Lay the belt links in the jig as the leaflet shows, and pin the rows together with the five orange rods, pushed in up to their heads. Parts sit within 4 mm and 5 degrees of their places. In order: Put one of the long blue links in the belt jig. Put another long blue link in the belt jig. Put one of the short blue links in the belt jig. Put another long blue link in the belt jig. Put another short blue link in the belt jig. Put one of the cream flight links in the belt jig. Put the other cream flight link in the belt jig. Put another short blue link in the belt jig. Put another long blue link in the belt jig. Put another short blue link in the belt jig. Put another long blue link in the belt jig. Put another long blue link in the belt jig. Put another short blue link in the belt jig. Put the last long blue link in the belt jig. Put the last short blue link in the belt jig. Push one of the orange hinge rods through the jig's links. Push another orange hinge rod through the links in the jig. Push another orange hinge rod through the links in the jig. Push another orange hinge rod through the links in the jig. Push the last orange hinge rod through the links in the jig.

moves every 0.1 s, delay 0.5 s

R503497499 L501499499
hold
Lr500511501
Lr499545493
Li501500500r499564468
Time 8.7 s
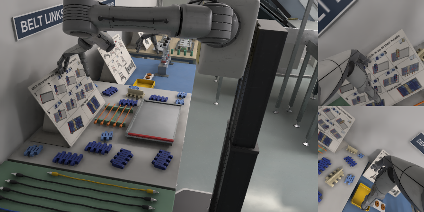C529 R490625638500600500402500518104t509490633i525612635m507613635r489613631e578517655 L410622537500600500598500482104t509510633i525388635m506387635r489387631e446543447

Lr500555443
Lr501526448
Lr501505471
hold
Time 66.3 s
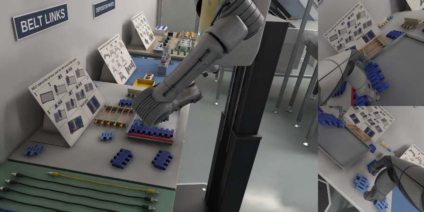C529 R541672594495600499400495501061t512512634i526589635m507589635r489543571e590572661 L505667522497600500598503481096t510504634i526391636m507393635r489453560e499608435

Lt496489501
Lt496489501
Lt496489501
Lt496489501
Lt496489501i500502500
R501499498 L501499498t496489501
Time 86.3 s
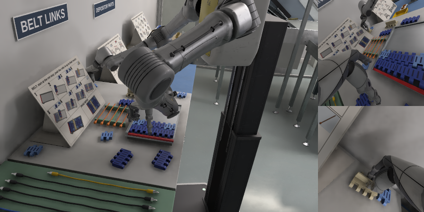C529 R404676609500600500400500509001t517540634i526557635m507557635r489544566e510602635 L489657486500600499570500429104t509510633i526388635m506387636r489456571e495562393

Rt500511497r500501498
Rt500511497
Rt500510496r500502499
R501497499t500510496
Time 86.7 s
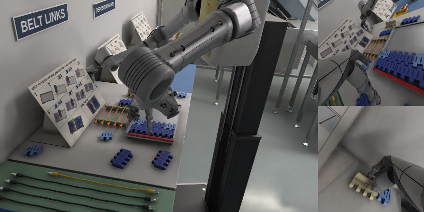C529 R404676609500600500400500509001t517540634i526557635m507557635r489545563e510602635 L489657486500600499570500429104t509510633i526388635m506387636r489456571e495562393

R501490499t500510496
R501483500t500510497
R503480500t500510497
R508482500t500510497
R519486500500498500500t500511497
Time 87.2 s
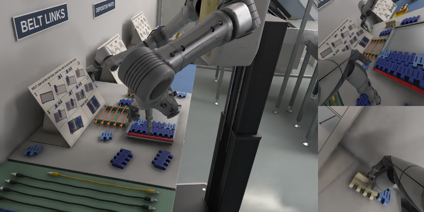C529 R404676609500600500400500509001t517540634i526557635m507557635r489546560e510602635 L489657486500600499570500429104t509510633i526388635m506387636r489456571e495562393

R530490499500496500500t500511497
R540493499500492500500t500511496 L502499499
R545495497500489500500t500511496
R546496491500485499500t500510496e525483524
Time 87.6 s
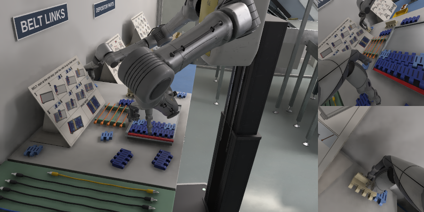C529 R404670609500600500400500509001t517540634i526557635m507557635r489547560e511600637 L489657486500600499570500429104t509510633i526388635m506387636r489456571e495562393

R546496483500481499500t500510496e520480523
R547495474500477499500t500510497
R549495466499474499500t500510497
R551494459499472499500t500511497
